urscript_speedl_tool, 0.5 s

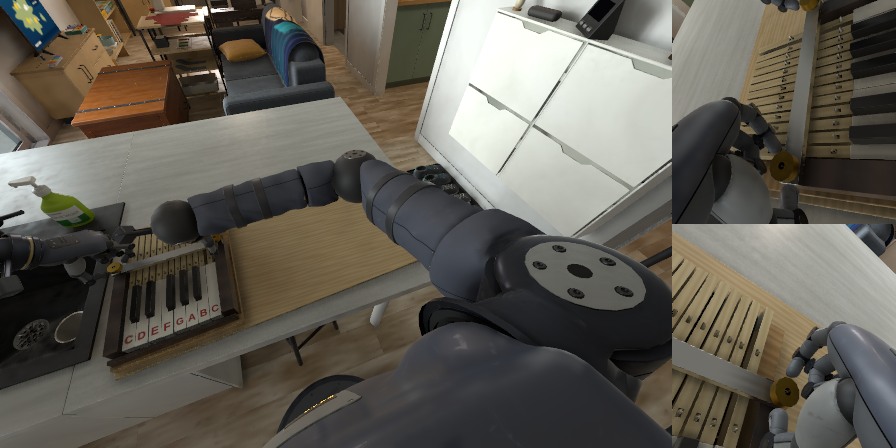R -294 512 350, 1 100 1, -23 -1 97, 19, tips 17 23 106, 17 70 107, 7 44 66, -10 41 59, -21 40 53. L -500 512 268, 0 100 -1, -59 0 -81, 20, tips 17 -23 106, 17 -71 108, 7 -45 66, -10 -42 57, -22 -41 51. Base. Camera 1498, 0 79 62, 100 0 0

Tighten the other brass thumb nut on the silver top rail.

speedl(in_tool([0.001, 0.003, 0.001, 0.01, 0.01, -1.58]), a=5) # right
rq_move(201) # right
set_thumb([0.000, 0.000, 0.000]) # right
set_index([0.000, 0.000, 0.000]) # right
set_middle([0.000, -0.001, 0.010]) # right
set_ring([0.000, -0.002, 0.010]) # right
set_little([-0.001, 0.000, 0.005]) # right
speedl(in_tool([0.003, 0.003, 0.000, 0.00, 0.00, -1.54]), a=5) # left
rq_move(200) # left
set_thumb([0.000, 0.000, 0.000]) # left
set_index([0.000, 0.000, 0.000]) # left
set_middle([0.000, 0.001, 0.010]) # left
set_ring([0.000, 0.005, 0.009]) # left
set_little([0.001, 0.003, 0.012]) # left
set_base([0.000, 0.000, 0.000])
